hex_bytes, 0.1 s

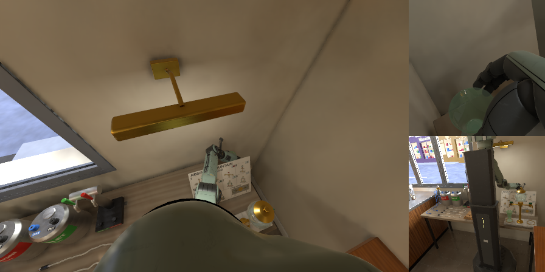R 214 930 572, 20 81 54, 87 11 -48, 86, tips 19 4 148, 31 109 150, 8 109 150, -13 48 80. Base. Head -18 50. Camera 1042, 0 77 64, 100 0 0

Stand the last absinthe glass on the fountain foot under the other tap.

7F17F9808800800800414800800800800800800800800800800800800800800800800800
